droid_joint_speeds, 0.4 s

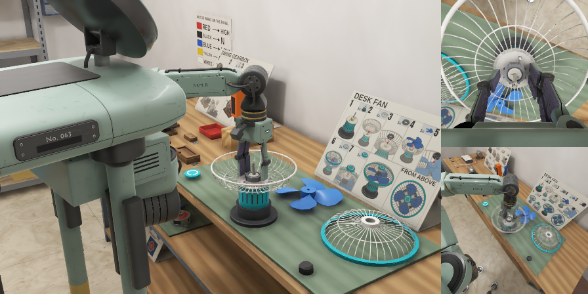R joints -77 112 71 122 -119 -93 -60, 588 57 147, 0 0 -100, -16 99 0, 55. Torso joints 591. Base. Camera -253 -829 704, 59 72 -37, 77 -64 -2

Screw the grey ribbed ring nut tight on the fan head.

[0.00, 0.00, 0.00, 0.00, 0.00, 0.00, -0.02, 0.73, 0.000, 0.000, 0.000, 0.000]
